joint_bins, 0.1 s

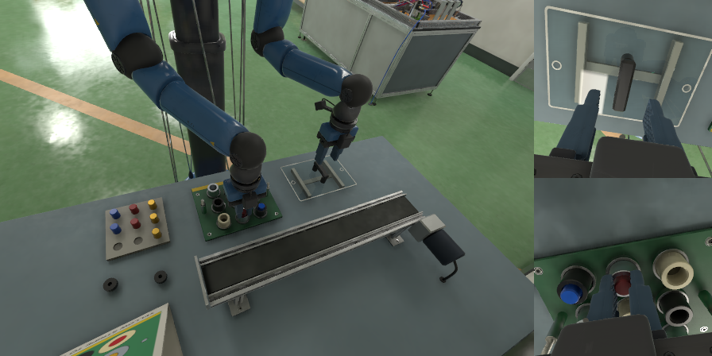R joints -38 13 71 0 -83 31, 416 49 52, 0 0 -100, 13 -99 0, 17. L joints 25 -15 112 0 -97 -18, 314 328 112, -1 0 -100, 13 -99 -1, 46. Torso joints 831. Base. Camera 754 -46 614, -59 26 -76, 26 96 12

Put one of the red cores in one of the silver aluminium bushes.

128 128 128 128 128 128 86 128 128 128 128 128 128 126 128 128 128 128
